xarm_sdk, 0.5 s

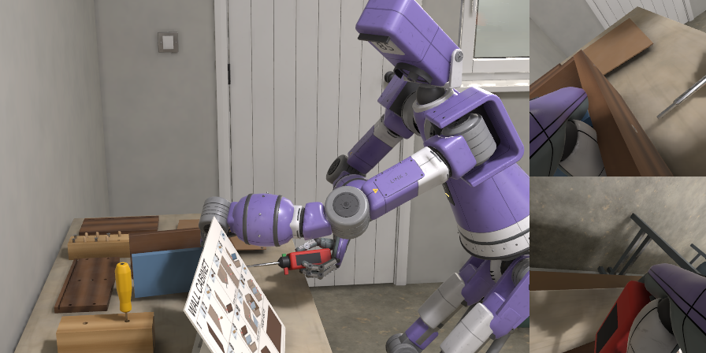R 412 32 56, 99 8 -15, -16 70 -69, 35, tips 6 21 123, 21 68 125, 5 74 126, -14 64 121. L 620 67 43, 0 -1 -100, -6 100 -1, 10, tips 13 -34 124, 20 -59 125, 4 -59 125, -12 -58 121. Base. Camera 672 1686 791, -10 -95 -29, -99 10 -1
right.set_servo_cartesian([411.7, 31.9, 55.6, -102.6, 45.0, -94.6])
right.set_gripper_position(313)
right.move_thumb(5.8, 20.8, 122.8)
right.move_index(21.4, 68.4, 125.0)
right.move_middle(5.0, 73.9, 125.6)
right.move_ring(-13.6, 64.3, 121.2)
left.set_servo_cartesian([619.7, 67.1, 42.5, -179.3, -0.1, -176.8])
left.set_gripper_position(90)
left.move_thumb(13.3, -33.7, 123.8)
left.move_index(20.3, -59.2, 125.3)
left.move_middle(4.2, -58.7, 124.8)
left.move_ring(-12.1, -58.0, 121.3)
base.move(0.0, 0.0, 0.0)

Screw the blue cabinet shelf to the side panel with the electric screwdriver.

right.set_servo_cartesian([412.1, 31.9, 56.7, -102.7, 45.1, -94.6])
right.set_gripper_position(181)
right.move_thumb(13.6, 69.9, 99.7)
right.move_index(19.9, 38.9, 112.9)
right.move_middle(4.3, 54.7, 118.7)
right.move_ring(-11.8, 61.7, 120.3)
left.set_servo_cartesian([618.3, 67.4, 38.5, -179.3, -0.2, -176.8])
left.set_gripper_position(0)
left.move_thumb(14.3, -40.7, 121.8)
left.move_index(20.3, -55.2, 124.3)
left.move_middle(4.2, -56.7, 123.8)
left.move_ring(-12.1, -57.0, 121.3)
base.move(-0.2, 0.0, 0.0)
